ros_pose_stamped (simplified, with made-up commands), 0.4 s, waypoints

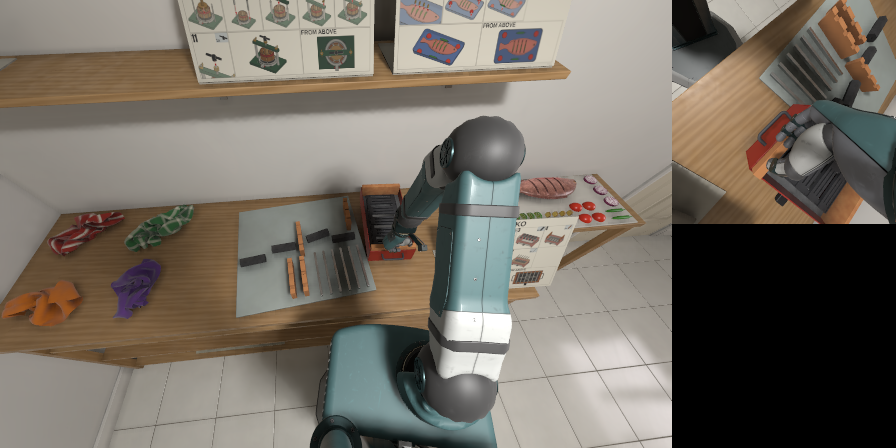R 485 -7 170, 29 -57 -77, -8 78 -62, 29, tips 15 25 124, 21 69 126, 4 68 125. Base. Head 7 55. Camera 12 182 953, 57 7 -82, 12 -99 0
pose: {position: {x: 0.4854, y: -0.0073, z: 0.1696}, orientation: {x: -0.087, y: 0.936, z: -0.318, w: 0.123}}
gripper: {position: 0.0289}
thumb: {thumb_x: 0.0148, thumb_y: 0.0246, thumb_z: 0.1241}
index: {index_x: 0.0213, index_y: 0.0687, index_z: 0.1255}
middle: {middle_x: 0.0038, middle_y: 0.0684, middle_z: 0.1249}
base: {forward: 0.0000, left: 0.0000, turn_left: 0.000}
head: {pan: 0.120, tilt: 0.961}

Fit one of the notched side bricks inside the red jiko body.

pose: {position: {x: 0.5066, y: 0.0144, z: 0.1874}, orientation: {x: -0.099, y: 0.935, z: -0.317, w: 0.126}}
gripper: {position: 0.0378}
thumb: {thumb_x: 0.0148, thumb_y: 0.0206, thumb_z: 0.1241}
index: {index_x: 0.0213, index_y: 0.0737, index_z: 0.1255}
middle: {middle_x: 0.0038, middle_y: 0.0734, middle_z: 0.1249}
